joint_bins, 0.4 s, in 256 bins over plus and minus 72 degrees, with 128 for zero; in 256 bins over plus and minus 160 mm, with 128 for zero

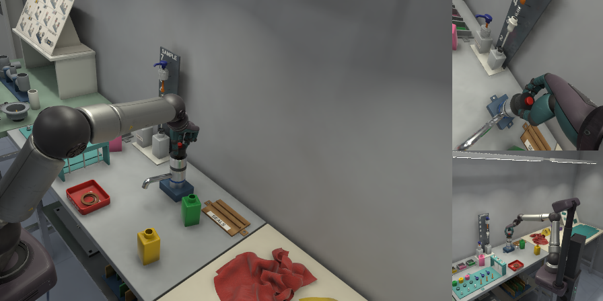R joints 55 33 57 85 -17 41 -18, 615 -84 188, 1 0 -100, 96 28 1, 32, tips 16 21 124, 25 69 125, 4 69 124, -10 43 56, -21 42 51. Torso joints 564. Base. Camera -160 -702 857, 72 41 -55, 56 -82 13

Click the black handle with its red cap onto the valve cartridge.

128 128 127 129 128 127 128 46 128 128 128 128 128 128 128 128 128 128 128 128 128 128 128 128 128 128 128
